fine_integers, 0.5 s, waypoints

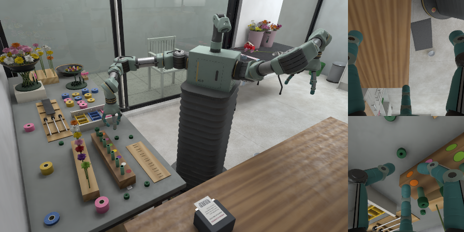R 487 -423 107, 1 0 -100, 99 -15 1, 43, tips 0 -30 146, 26 15 146, -25 15 146. L 46 502 406, 0 0 -100, 0 -100 0, 142, tips 0 82 147, 71 -41 147, -71 -41 147. Base. Camera 1363 370 858, -78 -36 -51, -44 90 4
48697,-42320,10661,23727,20443,140,4319,0,-2960,14621,2610,1505,14607,-2504,1475,14610,4634,50203,40581,31408,4,-21,14210,0,8201,14657,7110,-4105,14652,-7110,-4103,14653,0,0,0

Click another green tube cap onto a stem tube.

47467,-42069,4545,27201,15719,-23,4365,0,-2920,14544,2618,1521,14602,-2483,1453,14548,4795,50243,40567,31403,1,-34,14210,0,8202,14656,7110,-4105,14652,-7111,-4104,14652,0,-11,-1
